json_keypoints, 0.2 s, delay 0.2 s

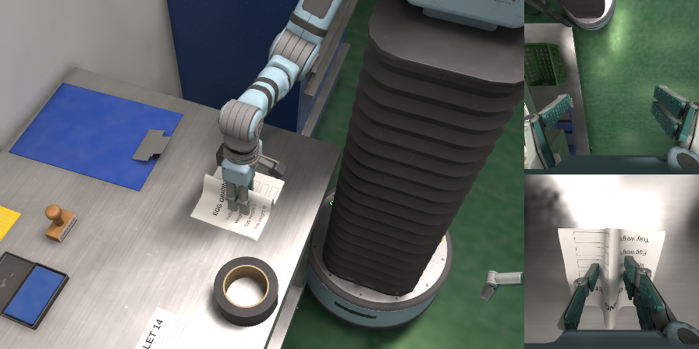R 416 -298 21, 0 0 -100, 100 0 0, 40. L 552 213 194, 0 0 -100, 0 100 0, 120. Camera 965 -44 938, -54 -21 -81, -37 93 0
{"right": {"points": [415.6, -297.7, 141.0, 385.7, -298.0, 20.9, 446.1, -297.9, 21.1]}, "left": {"points": [551.6, 212.5, 314.1, 551.6, 282.6, 194.1, 551.5, 142.6, 194.1]}}

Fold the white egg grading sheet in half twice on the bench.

{"right": {"points": [416.2, -298.6, 157.2, 394.2, -298.9, 37.2, 438.7, -298.7, 37.3]}, "left": {"points": [552.0, 212.1, 314.0, 552.0, 282.2, 194.0, 551.9, 142.2, 193.9]}}
